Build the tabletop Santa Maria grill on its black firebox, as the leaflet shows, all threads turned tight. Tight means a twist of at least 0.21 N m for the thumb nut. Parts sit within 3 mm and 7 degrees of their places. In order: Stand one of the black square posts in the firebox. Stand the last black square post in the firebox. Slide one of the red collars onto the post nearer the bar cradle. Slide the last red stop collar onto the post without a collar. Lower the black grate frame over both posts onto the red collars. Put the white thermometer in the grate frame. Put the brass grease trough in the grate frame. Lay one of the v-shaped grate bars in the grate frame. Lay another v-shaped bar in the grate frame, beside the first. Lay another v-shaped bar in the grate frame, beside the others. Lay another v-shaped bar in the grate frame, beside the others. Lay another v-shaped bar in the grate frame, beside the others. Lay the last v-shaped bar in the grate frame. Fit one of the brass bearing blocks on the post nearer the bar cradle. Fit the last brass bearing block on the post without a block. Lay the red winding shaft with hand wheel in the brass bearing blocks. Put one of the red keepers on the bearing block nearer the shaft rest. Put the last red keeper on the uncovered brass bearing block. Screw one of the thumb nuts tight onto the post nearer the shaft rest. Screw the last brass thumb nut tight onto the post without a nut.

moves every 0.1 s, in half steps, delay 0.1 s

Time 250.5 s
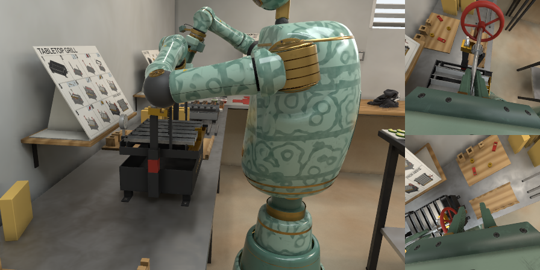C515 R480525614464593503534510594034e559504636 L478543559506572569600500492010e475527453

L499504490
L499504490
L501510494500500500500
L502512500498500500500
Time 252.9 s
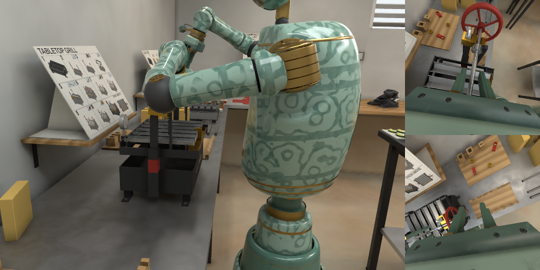C515 R480525614464593503534510594034e559504636 L478545555506573568600500492028e475527449

L491458418496488502500
L490468403494482502500
L487478393492476503500
L485484389490474501500
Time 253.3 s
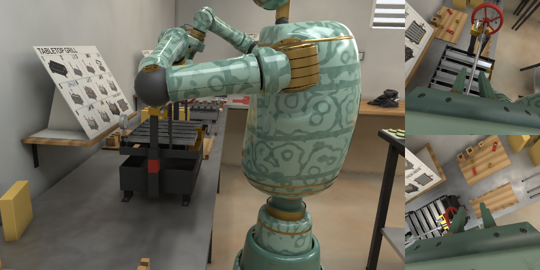C515 R480525614464593503534510594034e559504636 L476538536496576565600502505028e473520432

L485486389490474501500
L487484389490474501500
L487484387490472501500
L487484387490472501500
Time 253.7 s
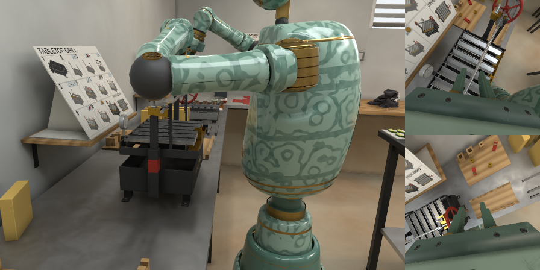C515 R480525614464593503534510594034e559504636 L473534512483579558597503524028e476512412

L486484385490472501500
L487484387490472499500
L487484387490472499500
L486482385490474499500
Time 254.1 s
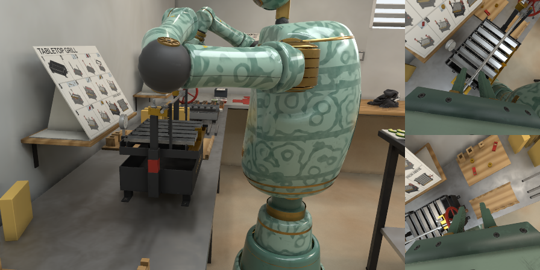C515 R480525614464593503534510594034e559504636 L470531489472583549590505542028e486506392

L486484385490474497500
L489484387492472497500
L489484387492472497500
L489482387490474497500
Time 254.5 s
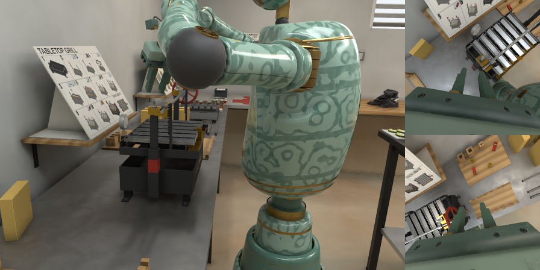C515 R480525613464593503534510594034e559504636 L467528465465586538581507559028e501503377

L488482385490474497500
L489484387492472497500
L489484387492472495500
L488488385492472495500
